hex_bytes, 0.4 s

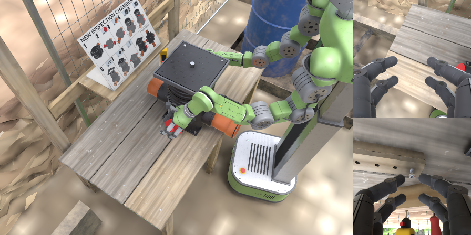R 60 1404 1279, -54 82 18, -32 0 -95, 20, tips 18 -18 147, 18 18 147, -18 18 147, -18 -18 147. L -37 1018 624, -57 82 2, 17 10 98, 45, tips 19 30 147, 18 -31 146, -18 -31 147, -18 31 147. Base. Camera 1474, 0 83 55, 100 0 0

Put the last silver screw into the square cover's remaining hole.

80080A88A800800800D62800800800800800800800800800800800800802801804800800800A37800800800800800800800800800800800800800800800
